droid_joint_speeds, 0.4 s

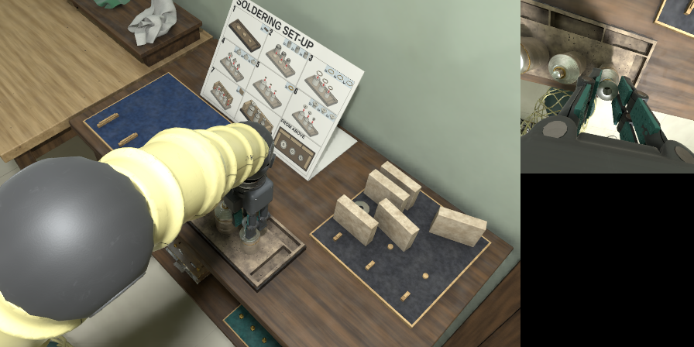R joints 160 29 2 119 -40 -47 33, 612 -356 128, 0 0 -100, -19 -98 0, 28. Torso joints 505. Camera 199 -687 977, 49 36 -79, 60 -80 0

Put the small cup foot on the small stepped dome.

[-0.01, 0.00, 0.00, 0.01, -0.01, 0.02, 0.01, 0.78, 0.000]
